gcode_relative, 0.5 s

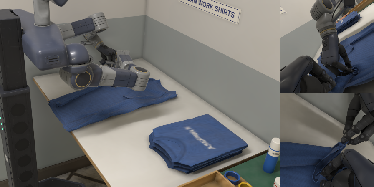R 485 187 818, -1 -4 -100, 33 94 -4, 0, tips 15 37 125, 25 50 126, 6 52 126, -10 40 66, -22 39 60. L 504 274 882, 13 -35 -93, -32 87 -37, 0, tips 15 -46 124, 24 -46 124, 6 -49 126, -10 -43 56, -22 -42 51. Base. Camera -379 -1302 1692, 51 72 -47, 84 -54 7

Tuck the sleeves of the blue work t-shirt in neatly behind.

T1 G91 G1 X0.1 Y-0.5 Z5.1 A1.7 B-0.6 C0.0 S0.0
T1 M100 (thumb) 5.9 39.2 -23.4
T1 M100 (index) -7.1 -18.9 -10.2
T1 M100 (middle) -2.6 -18.5 -12.5
T1 M100 (ring) 0.1 0.1 -2.6
T1 M100 (little) 0.8 0.0 -3.1
